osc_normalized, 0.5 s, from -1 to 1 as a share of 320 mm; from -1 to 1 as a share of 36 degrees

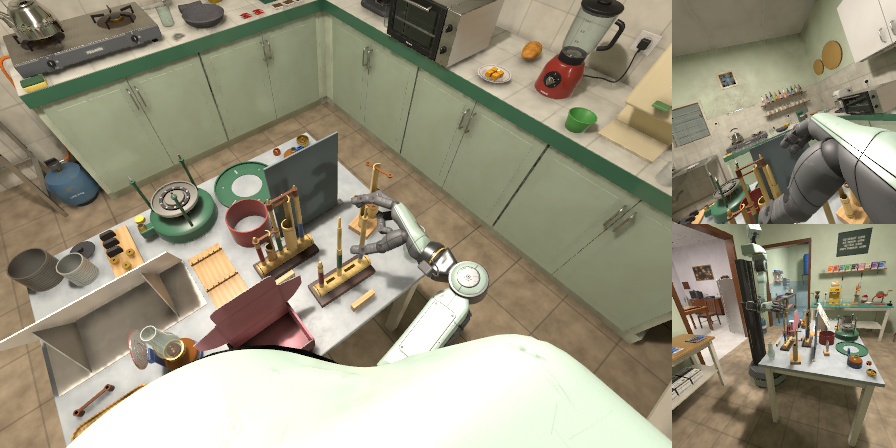R 387 -357 354, 73 55 -42, 68 -65 33, 94, tips 19 0 149, 31 113 151, 8 113 150, -13 48 80. Base. Head -39 55. Camera 86 -45 974, 45 -36 -82, -63 -78 0

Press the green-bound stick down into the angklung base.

[0.068, -0.013, 0.009, -0.455, 0.094, 0.255, -0.87, 0.000, -0.011, 0.000, 0.000, 0.013, -0.003, 0.000, 0.009, 0.000, 0.000, 0.000, 0.000, 0.000, 0.000, 0.000, 0.000, 0.000]
